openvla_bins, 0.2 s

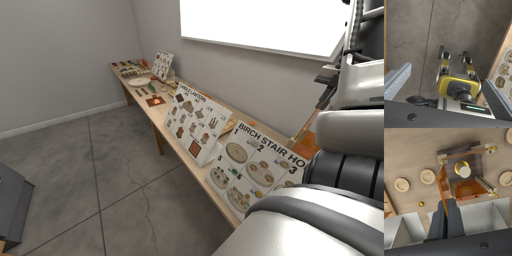R 459 -80 453, 0 77 64, 58 52 -62, 3. L -277 -57 12, 0 77 64, 82 -37 44, 110. Base. Head -35 40. Camera 1373, 0 -77 -64

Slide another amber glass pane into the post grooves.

128 131 130 128 128 128 0 128 128 128 128 128 128 255 128 128 128 128 128
